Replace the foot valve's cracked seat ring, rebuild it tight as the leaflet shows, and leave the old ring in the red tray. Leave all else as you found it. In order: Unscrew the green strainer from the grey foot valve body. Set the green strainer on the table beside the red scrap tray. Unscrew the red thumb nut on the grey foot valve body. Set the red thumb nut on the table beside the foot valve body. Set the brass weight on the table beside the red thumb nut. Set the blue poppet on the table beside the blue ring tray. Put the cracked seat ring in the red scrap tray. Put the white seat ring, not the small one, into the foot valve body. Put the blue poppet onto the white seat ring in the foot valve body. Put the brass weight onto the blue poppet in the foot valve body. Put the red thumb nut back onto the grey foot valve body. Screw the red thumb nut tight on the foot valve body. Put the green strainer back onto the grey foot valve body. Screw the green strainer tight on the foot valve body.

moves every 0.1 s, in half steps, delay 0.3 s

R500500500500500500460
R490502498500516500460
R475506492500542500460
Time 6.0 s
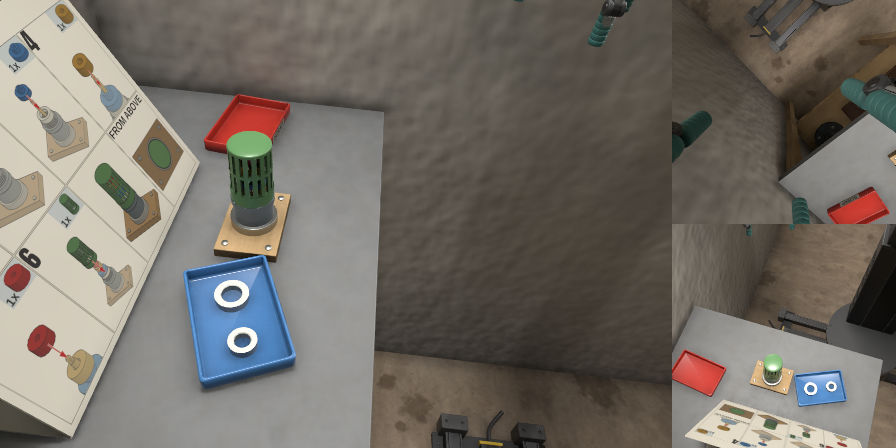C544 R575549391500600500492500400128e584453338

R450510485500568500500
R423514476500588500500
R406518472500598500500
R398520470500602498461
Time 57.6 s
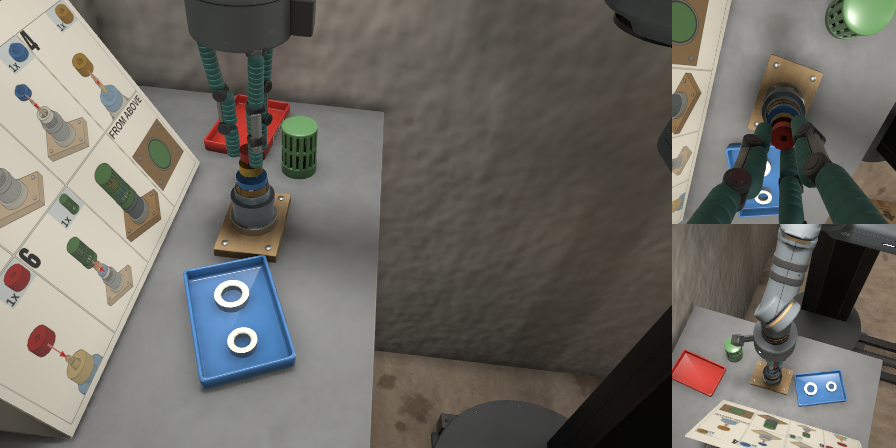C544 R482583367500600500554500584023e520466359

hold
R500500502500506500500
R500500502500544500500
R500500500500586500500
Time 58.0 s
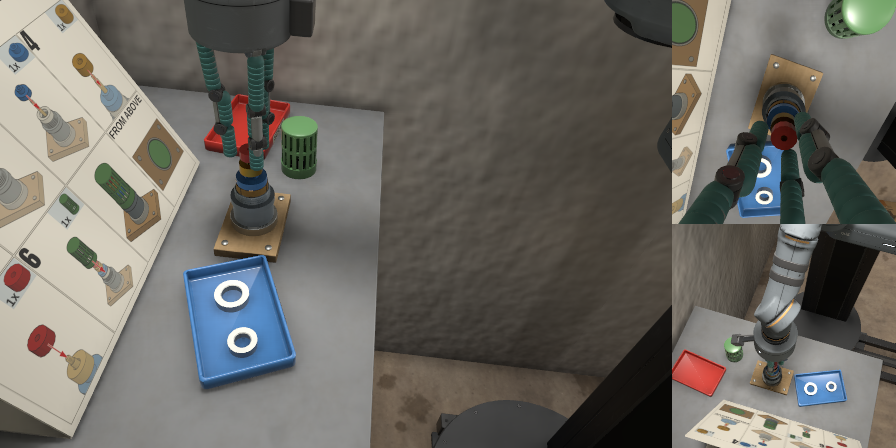C544 R482583367500600500555500584033e520466359

R500500498500606500500
R500498498500610500500
R500498500500610500500
R500500500500608500500
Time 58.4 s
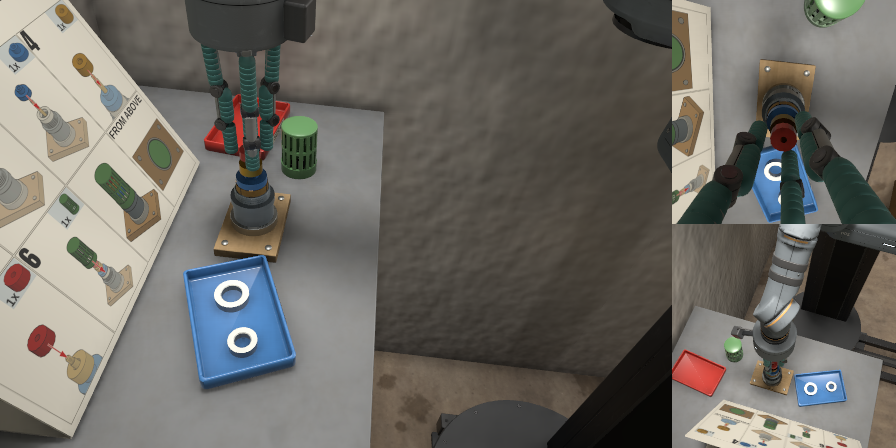C544 R482584367500600500584500554033e519465359

R500500500500608500500
R500500500500608500500
R500500500500608500500
R500500500500608500500
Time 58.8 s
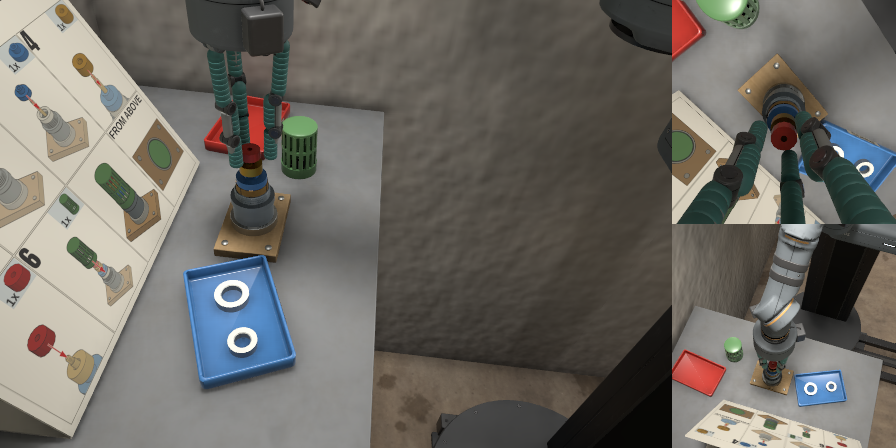C544 R482583367500600500597500474033e518465358

R500500500500610500500
R500500498500610498500
R500500498500610498500
R500500500500608500500
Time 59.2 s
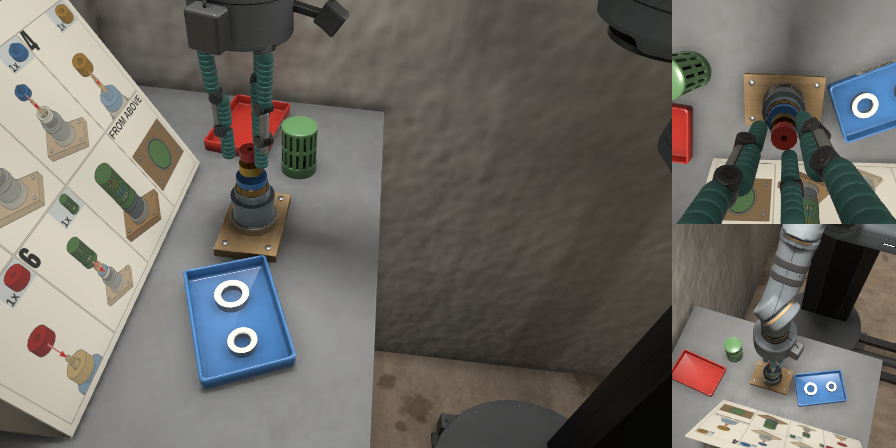C544 R482583367500600500548500412033e518464356

R500500502500608500500
R500500500500608500500
R500500500502610500500
R500500500502610500500
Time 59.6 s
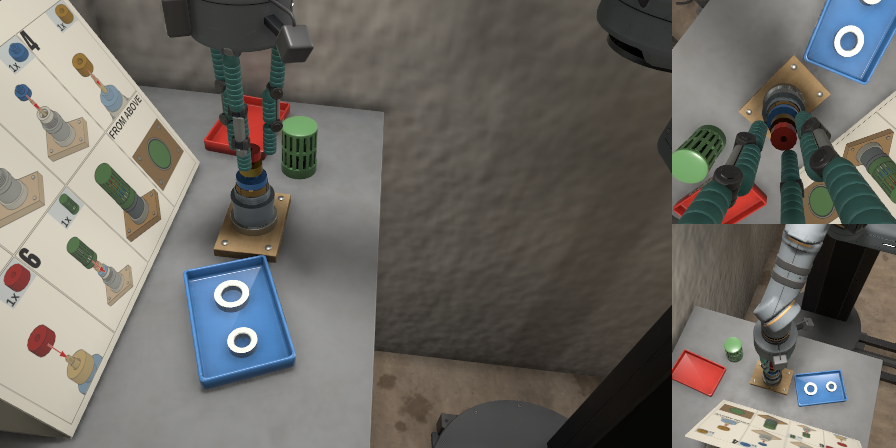C544 R482583367500600500468500405033e517464355

R500500500500608500500
R500500500500608500500
R500500500500608500500
R500500500500608500500
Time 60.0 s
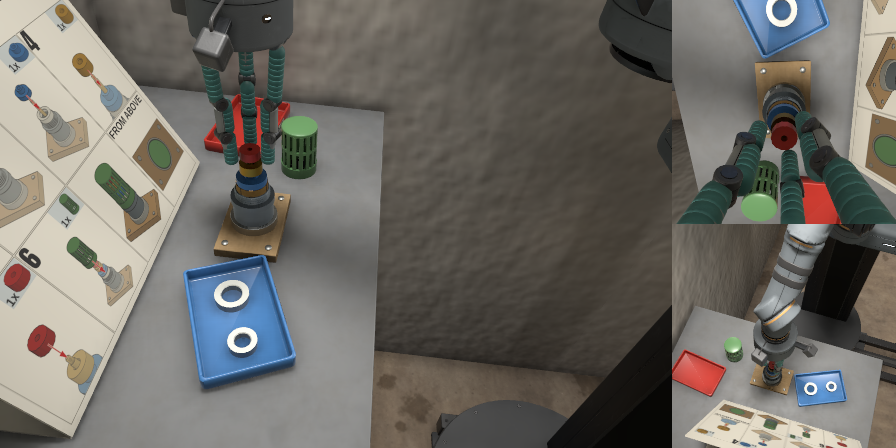C544 R482583367500600500409500459033e517465353

R500500500500608500500
R500500500500608500500
R500500500500610500500
R500500500502610499500
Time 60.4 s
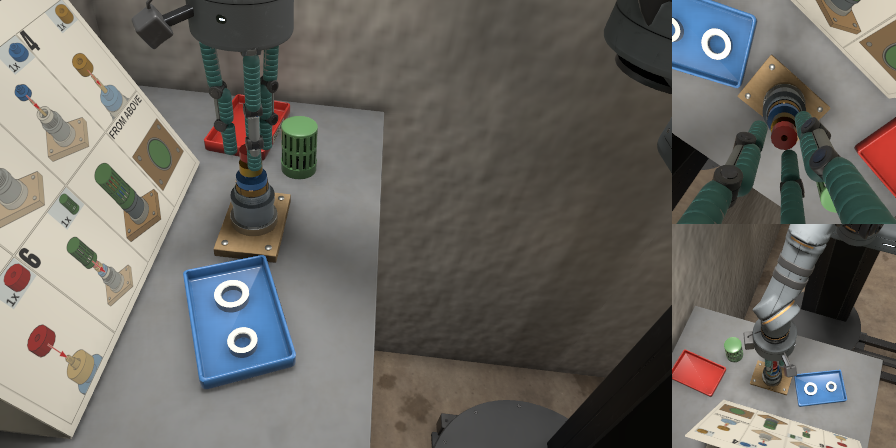C544 R482583367500600499407500538033e517465351

R500500500502610499500e497502495
R500500500500608500500
R502500500500608500500
R502500500500602500500
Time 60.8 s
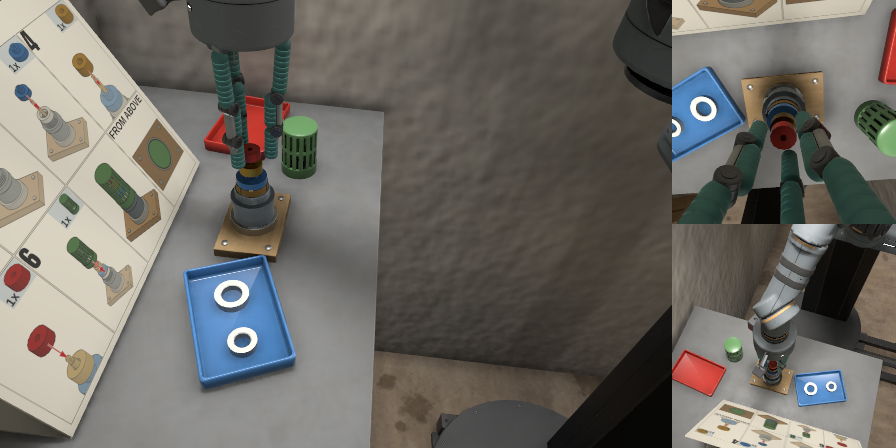C544 R482583367500600500465500594033e517466349

R500500498500564500500
R500500500500522500500
hold
R500500500500500500480
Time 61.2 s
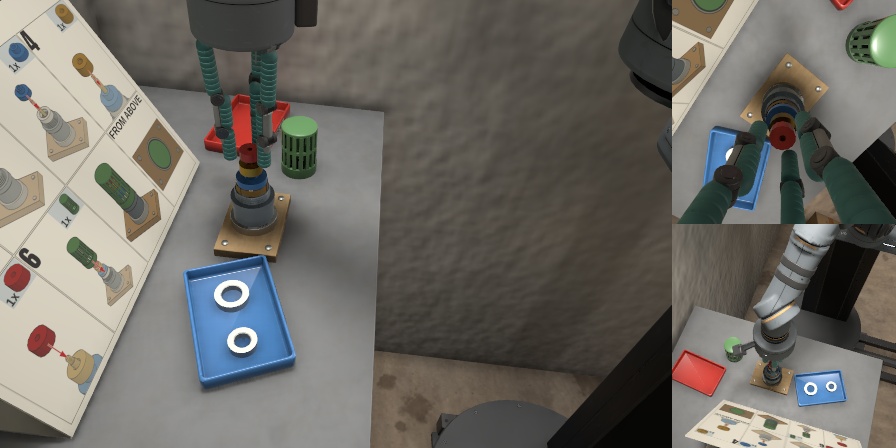C544 R482583367500600500539500592033e517466348

hold
hold
hold
hold
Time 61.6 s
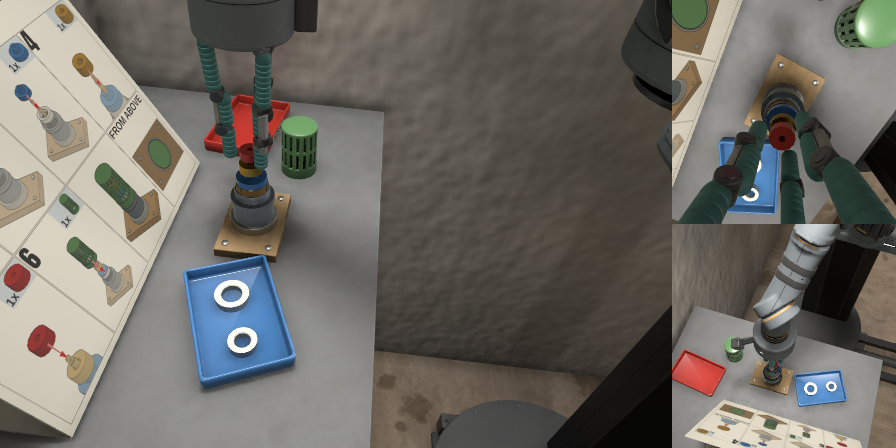C544 R482583367500600500543500590030e517466348

hold
R500500500500492500500
R500500500500454500500
R500500500500414500500
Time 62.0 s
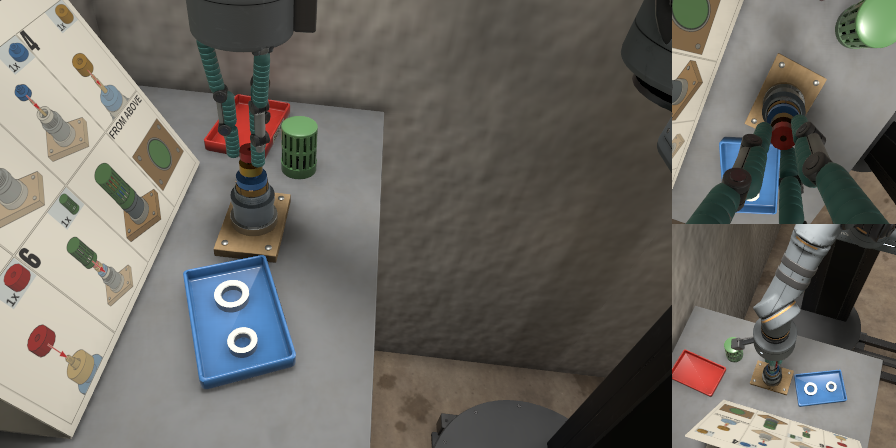C544 R482583367500600500542500591023e517466348

R500500500500394500500
R500500500500390500500
R500500500500392500500
R500500498500392500500
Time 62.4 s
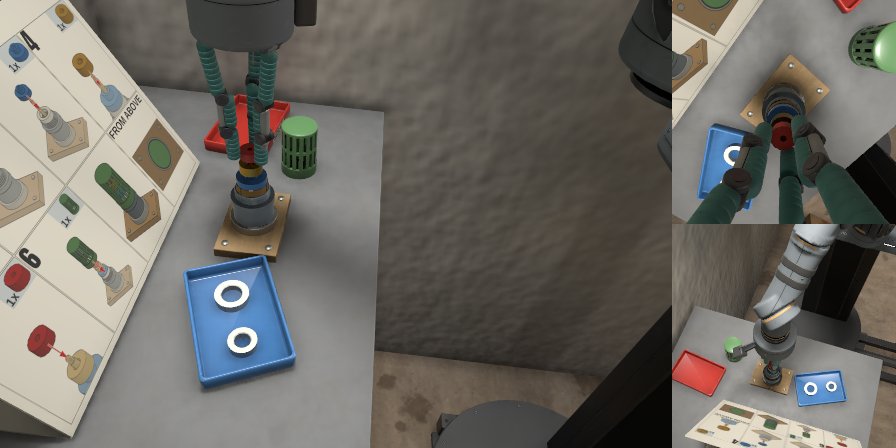C544 R482583367500600500500500600023e517466349

R500500498500390500500
R500500498500390500500
R502500499500390500500
R502500499500390500500
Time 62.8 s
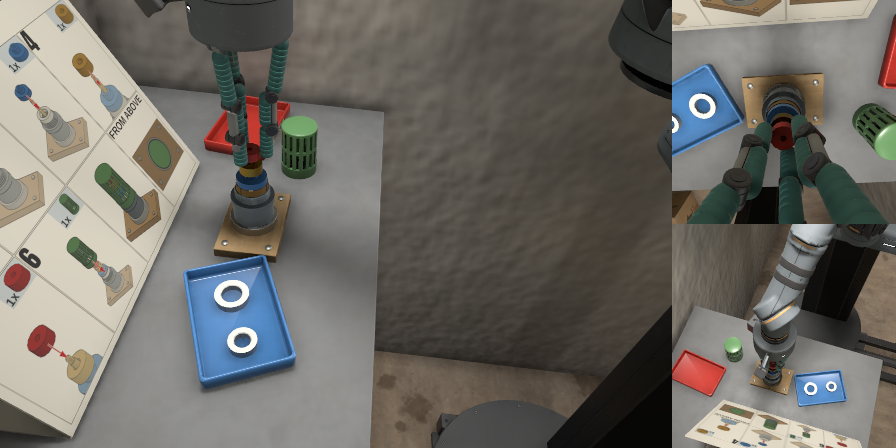C544 R482583367500600500428500569023e516465351

R502500499500390500500
R502500499500392500500
R502500500500392500500
R502500500500390500500
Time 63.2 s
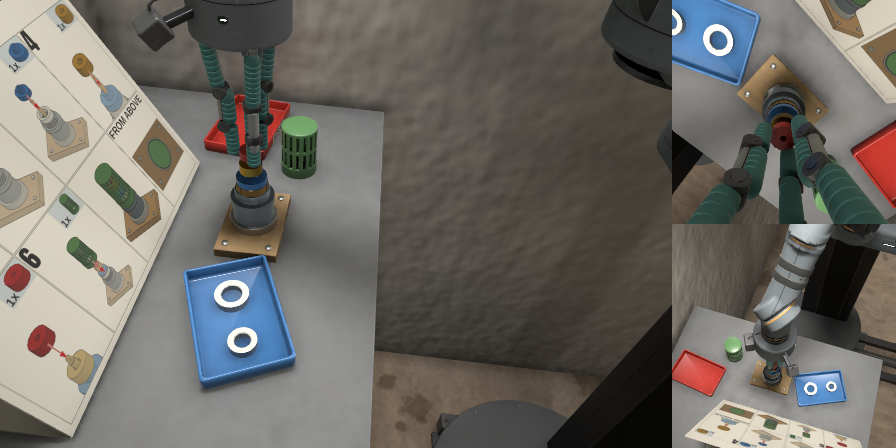C544 R482583367500600500400500493023e517464352

R502500500500390500500
R502500500500392500500
R502500500500392500500
R502500500500392500500
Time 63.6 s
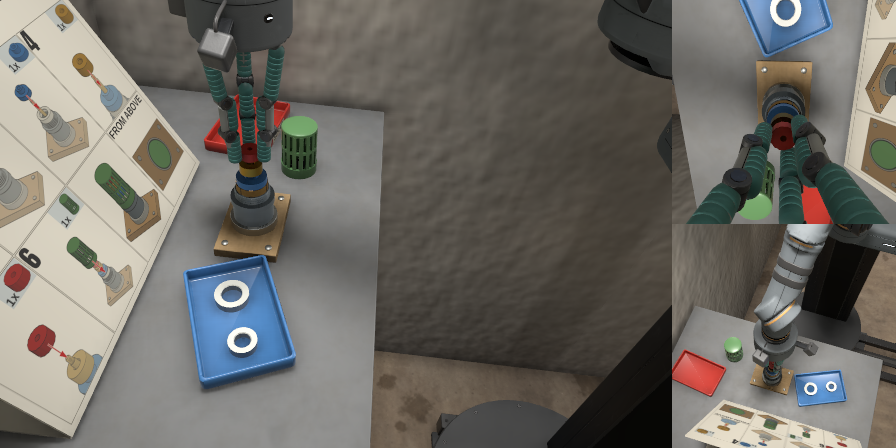C544 R482583367500600500437500423023e517464354

R502500500500390500500
R500500500500390498500
R500500500500390498500
R500500500500392500500
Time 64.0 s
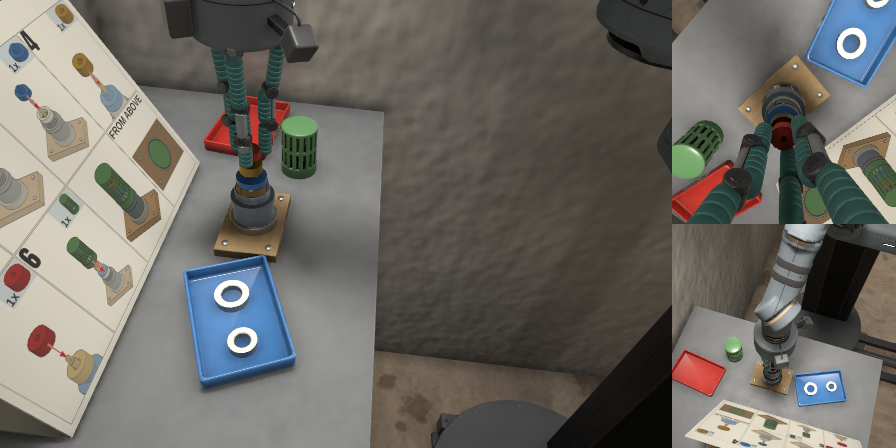C544 R482583367499600500513500401023e518464356

R500500500500392500500
R500500500500390500500
R500500500500390500500
R500500500500392500500
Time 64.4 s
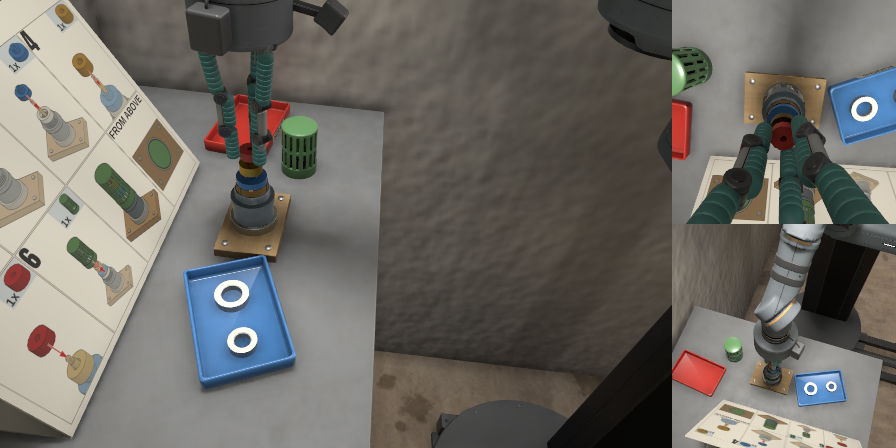C544 R482583367500600500581500441023e518465357

R500500500500390500500
R500500500500390500500
R500500500502390500500
R500500500502398500500
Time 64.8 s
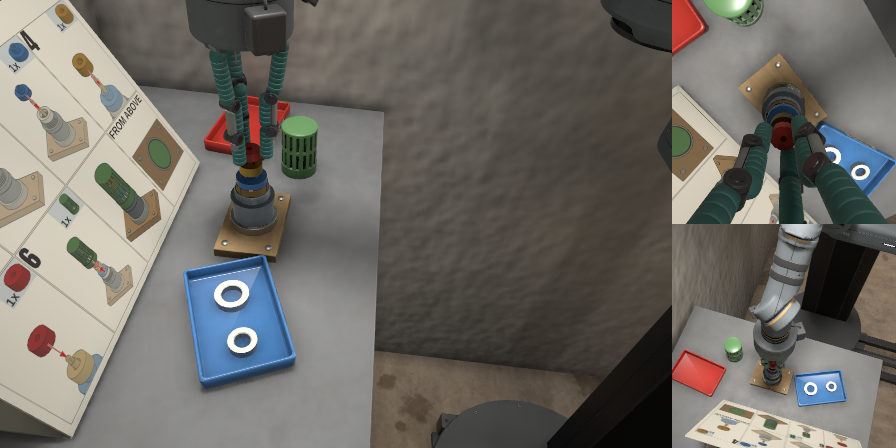C544 R482583367500600500598500519023e519465359

R498500500500436500500
R498500500500478500500
hold
hold
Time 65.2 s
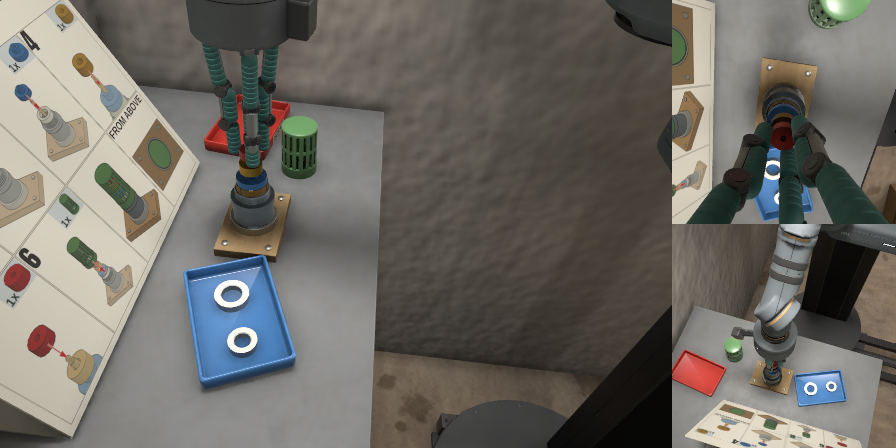C544 R482583367500600500558500582023e520466360

R500500500500500500510
hold
hold
R500500500
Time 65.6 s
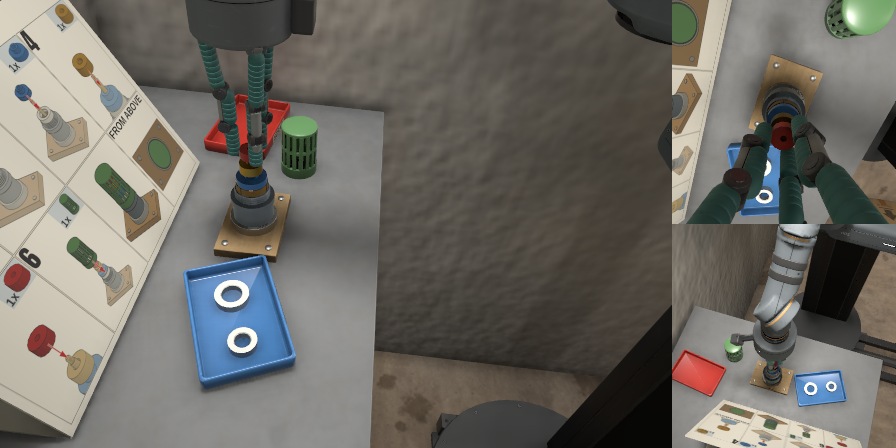C544 R482583367500600499554500584023e520466360

R500500500500524500500
R500500500500568500500
R500500500500598500500
R500500500500608500500
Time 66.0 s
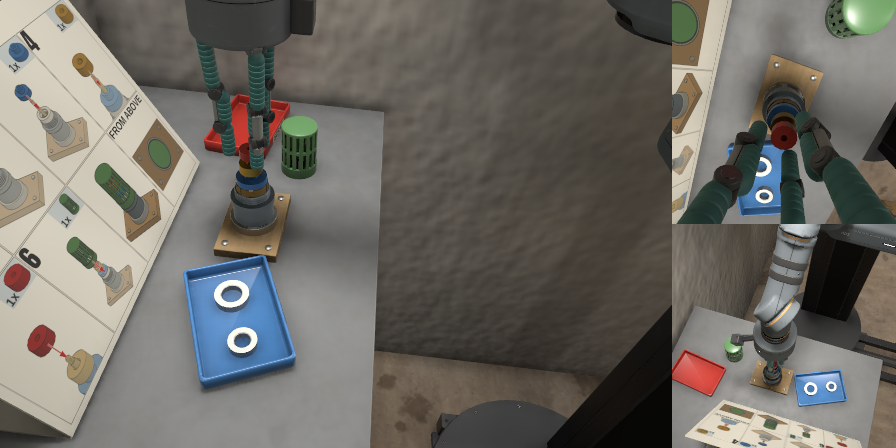C544 R482583367500600500556500583033e520466360

R500500500500610500500
R500500500500610500500
R500500500500608498500
R500500500500610498500
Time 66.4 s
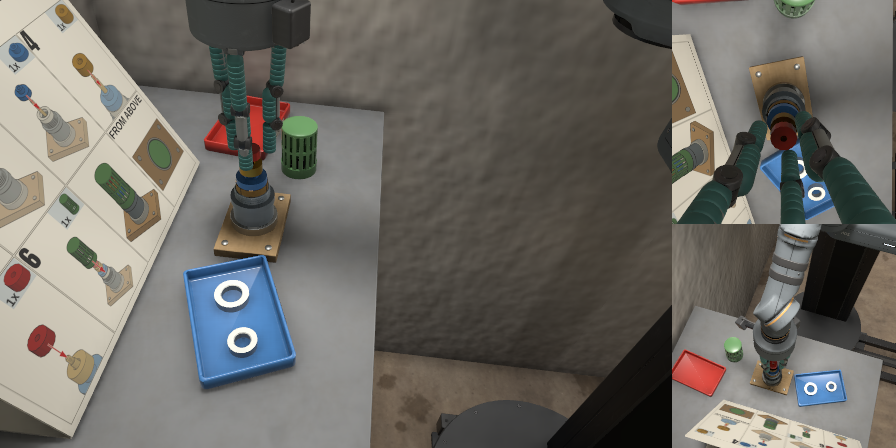C544 R482583367500600500597500525033e519465359

R500500500500608500500
R500500500500610500500
R500500500500610500500
R500500500500608500500
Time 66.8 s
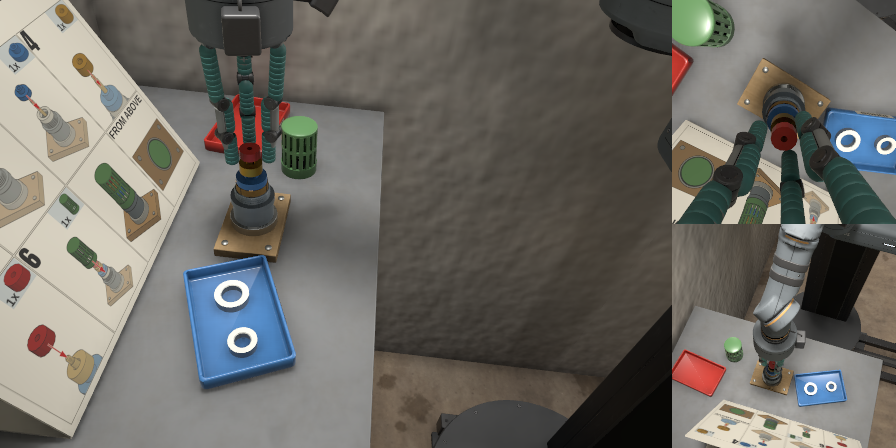C544 R482583367500600500585500447033e518465357

R500500500500610500500
R500500500500608500500
R500500500500608500500
R500500500500610500500
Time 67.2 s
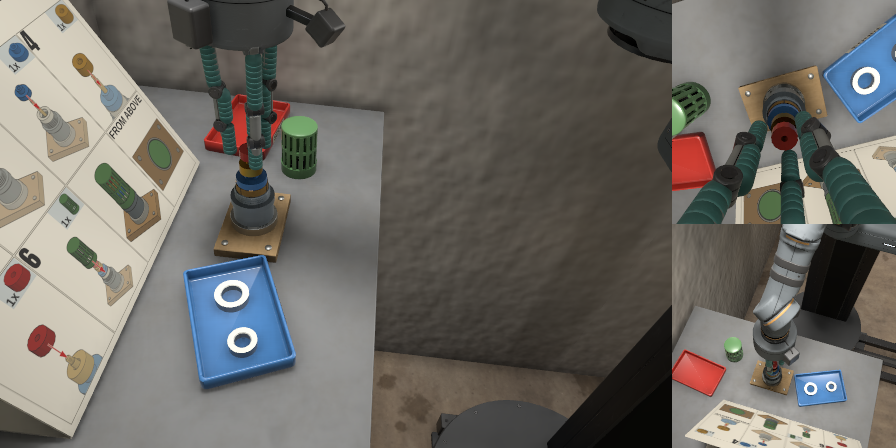C544 R482583367500600500519500402033e518464356

R500500498500610498500
R500500500500610498500
R500500500502608500500
R500500500502608500500
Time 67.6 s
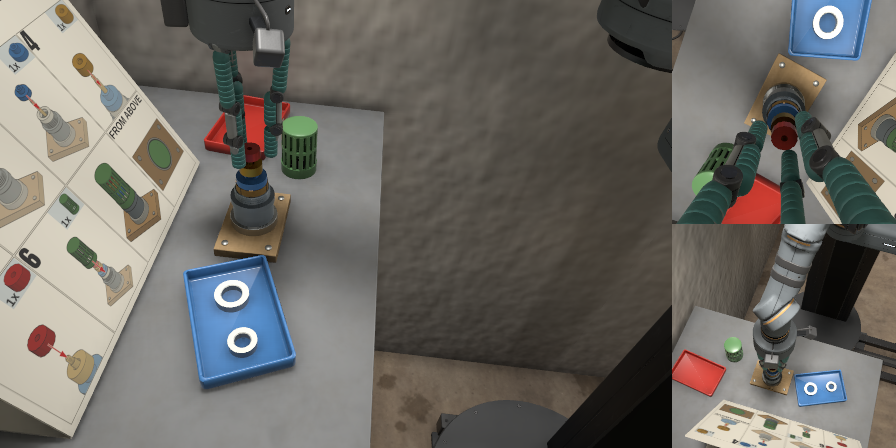C544 R482583367500600499441499420033e517464354

R500500500500608500500
R500500500500608500500
R500500500500610500500
R500500500500610500500
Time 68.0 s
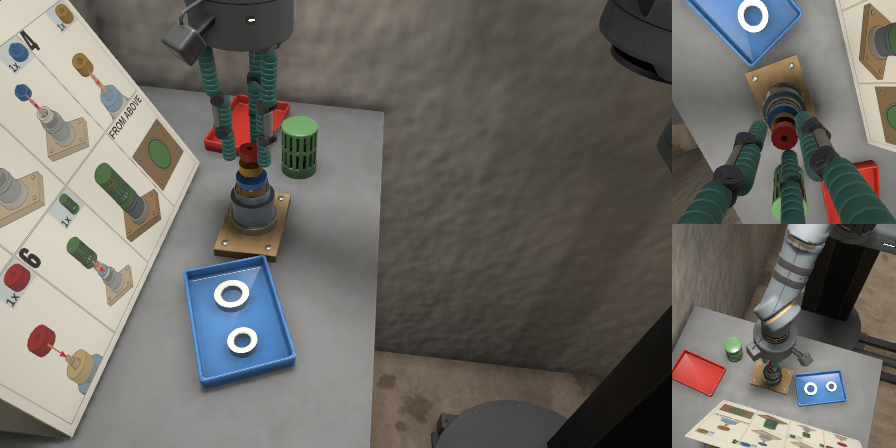C544 R482583367500600500401500488033e517465352

R500500500500610500500
R500500500502608500500
R500500500502608499500
R500500500500610500500
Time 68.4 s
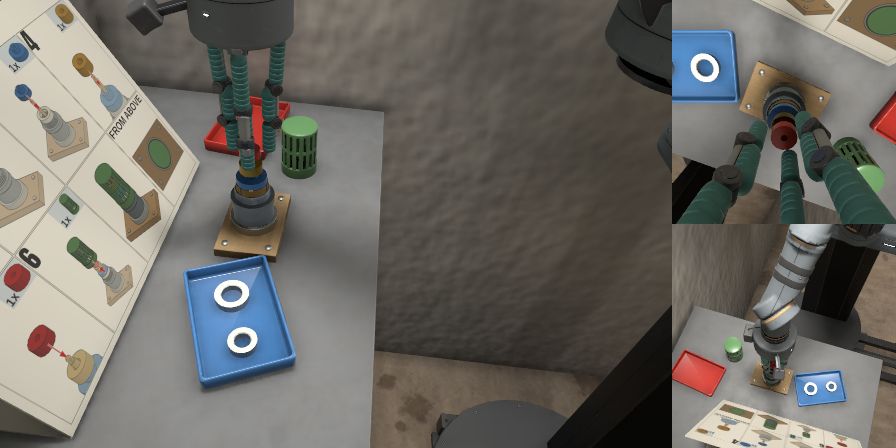C544 R482583367500600499424500565033e517465350

R500500500500608500500
R502500500500608500500
R500500500500584500500
R500500500500540500500
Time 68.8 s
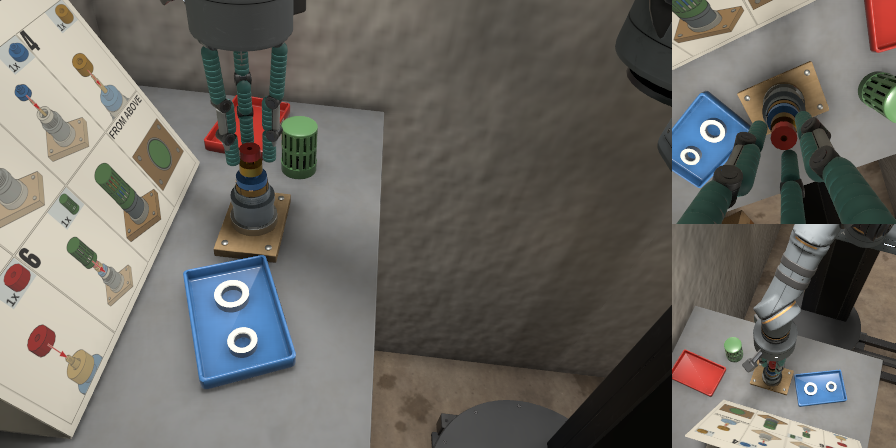C544 R482583367500600500495500600033e517466348

R500500500
hold
R500500500500500500480
hold
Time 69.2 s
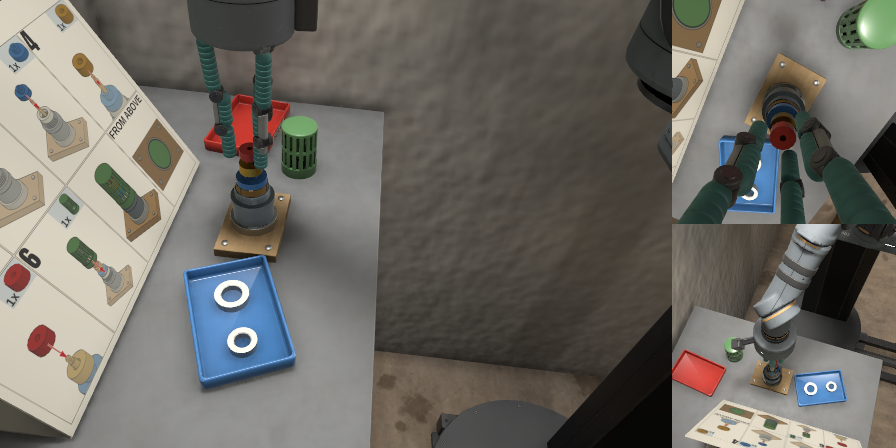C544 R482583367500600500542501591033e517467347

hold
hold
hold
hold
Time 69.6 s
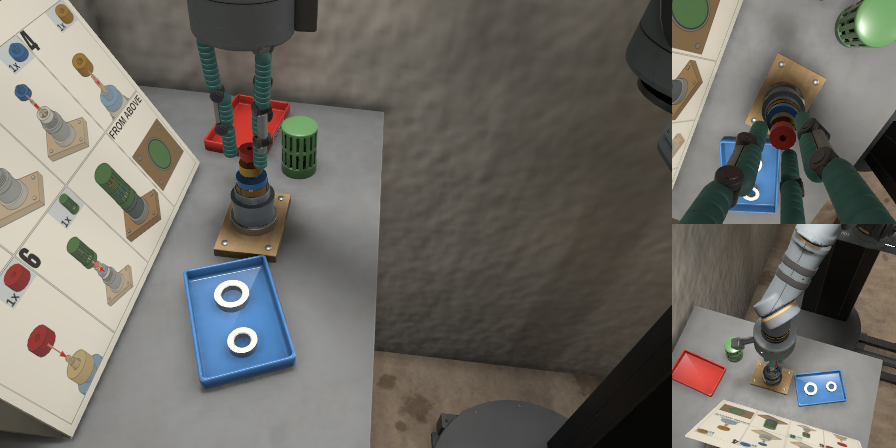C544 R482583367500600500543501590026e517467347

hold
hold
R502500499500476498500
R502500499500432498500
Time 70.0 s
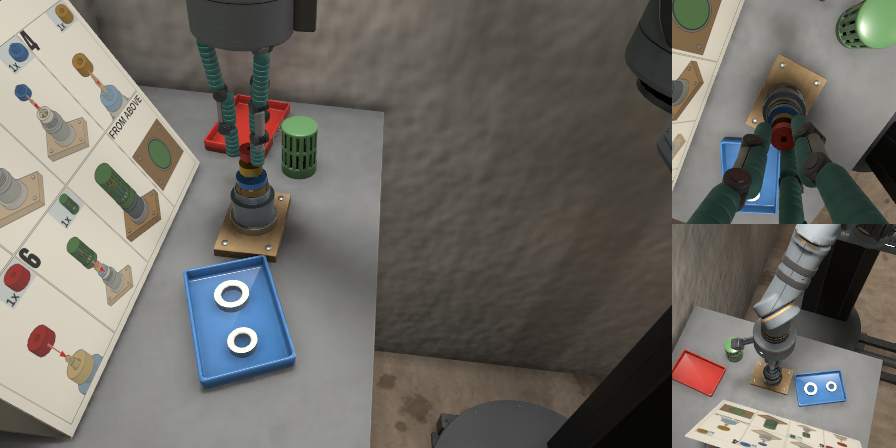C544 R482583367499600500542501591023e517467347

R502500499500400500500
R502500499500392500500
R502500499500390498500
R502500499500390500500
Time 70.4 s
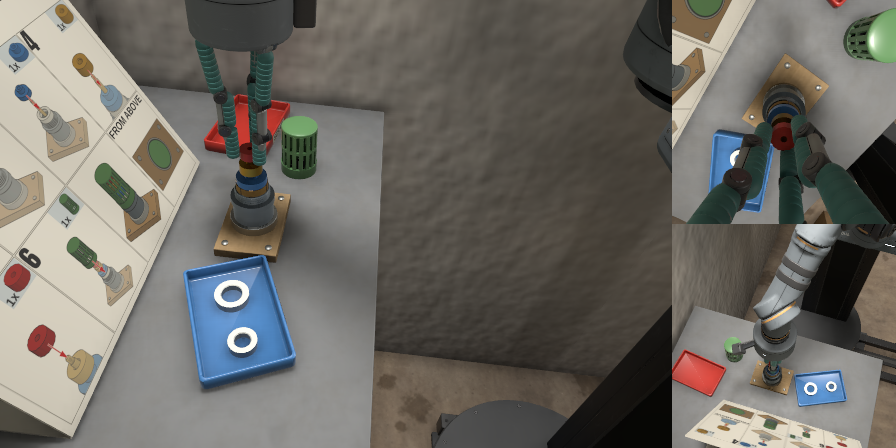C544 R482583367500600500511500599023e517466348

R502500500500390500500
R502500500500390500500
R502500500500390500500
R502500500500392500500
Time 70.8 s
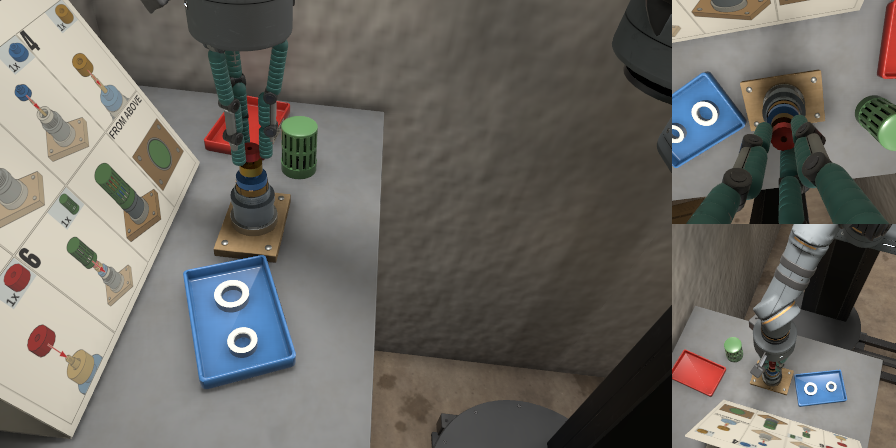C544 R482583367500600500435500576023e517465350

R502500500500392500500
R502500500500392500500
R502500500500390500500
R502500500500390500500
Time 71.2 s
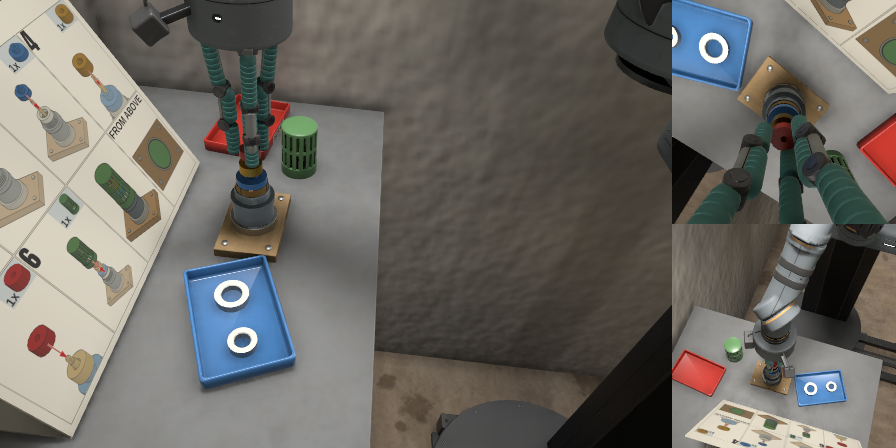C544 R482583367500600500400500504023e517465352

R502500500500392500500
R500500500500392500500
R500500500500390500500
R500500500500390500500
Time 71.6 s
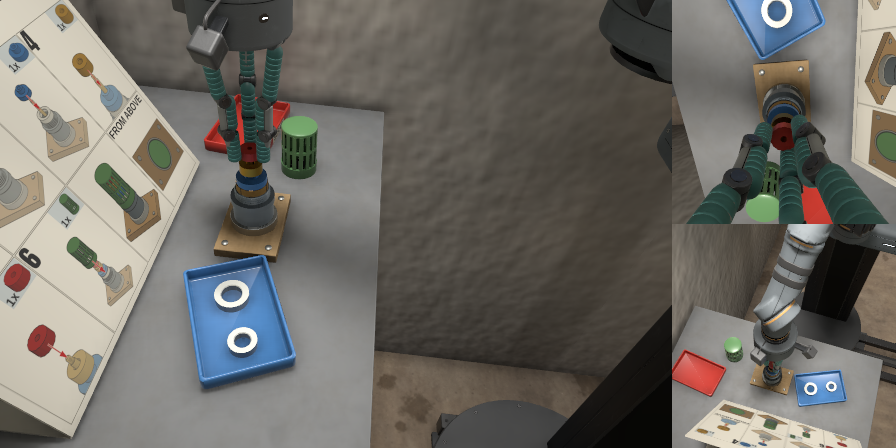C544 R482583367500600500429500430023e517464353

R500500500500390500500
R500500500500390500500
R500500500500390500500
R500500500500392500500
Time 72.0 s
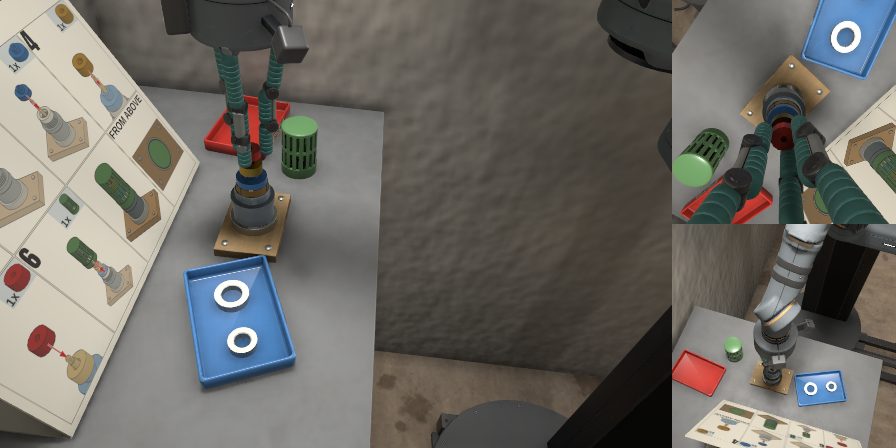C544 R482583367500600500502500400023e517464355

R500500500500390500500
R500500500500392500500
R500500500500392500500
R500500500500390500500
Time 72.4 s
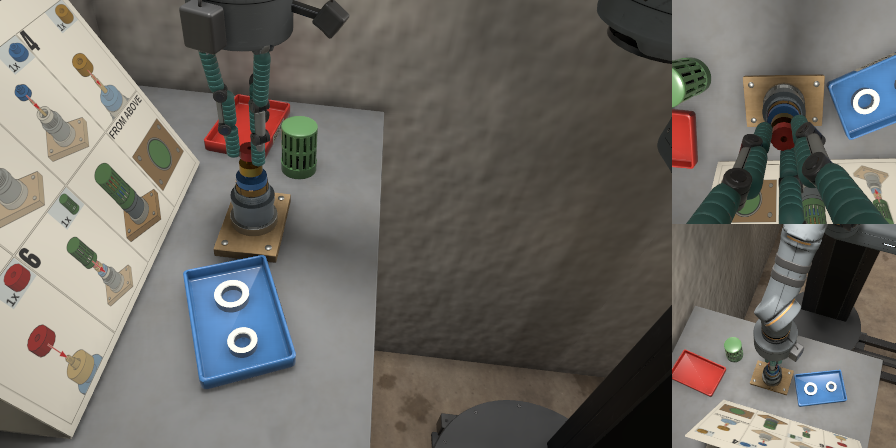C544 R482583367500600500575500434023e518464357

R500500500500390500500
R500500500500390500500
R500500500500390500500
R500500500500390500500
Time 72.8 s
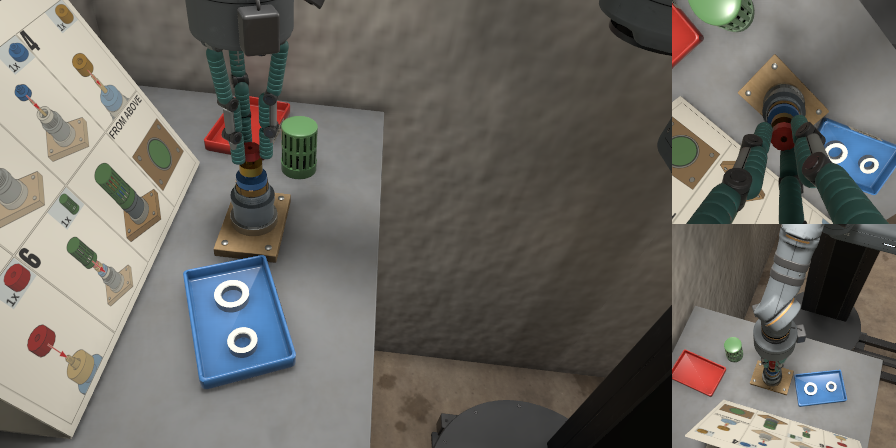C544 R482583367500600500600500509023e519465358

R500500498500416500500
R500500498500460500500
hold
hold
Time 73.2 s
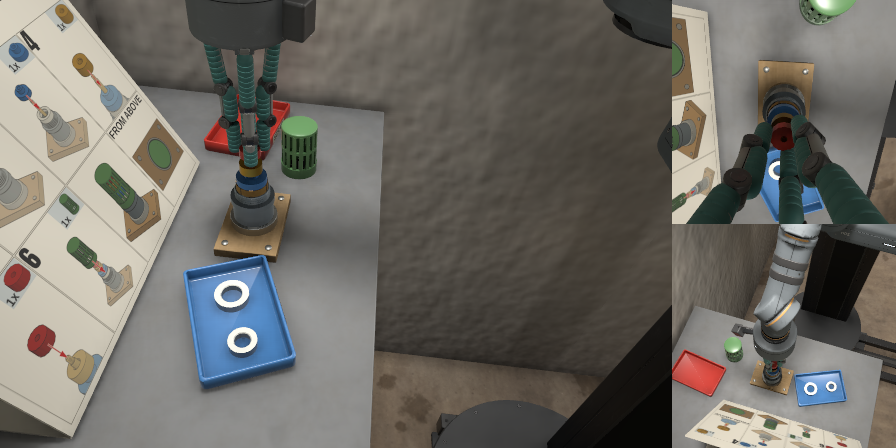C544 R482583367500600500563500578023e520465359

R500500498500500500510
hold
hold
hold
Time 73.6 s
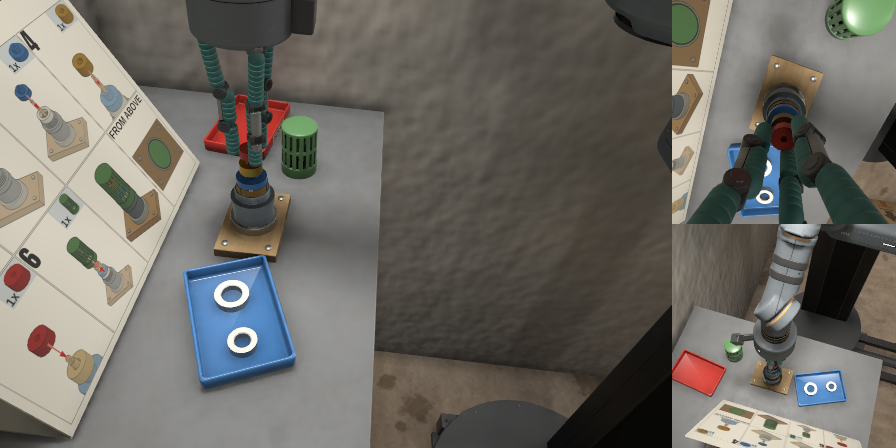C544 R482583367500600500555500584023e520465359

R500500502500508500500
R500500502500546500500
R500500502500588500500
R500498500500608500500
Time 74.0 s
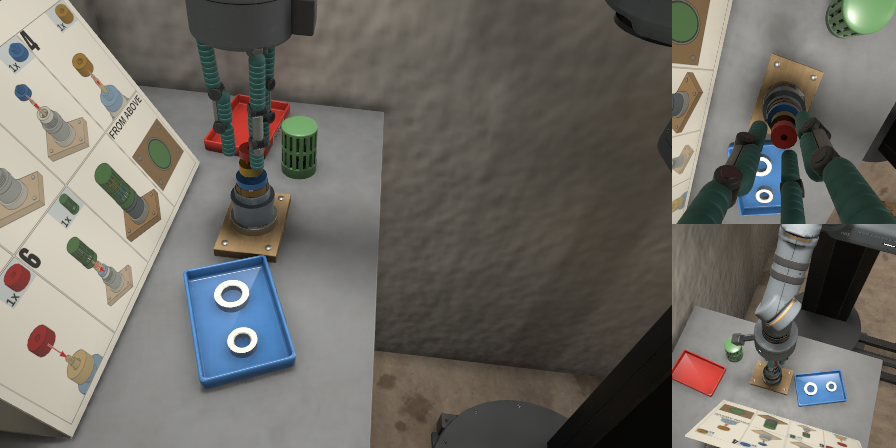C544 R482583367500600500555500584033e520465359

R500500500500610500500
R500500500500610500500
R500500500500604500500
R500500500500564500500
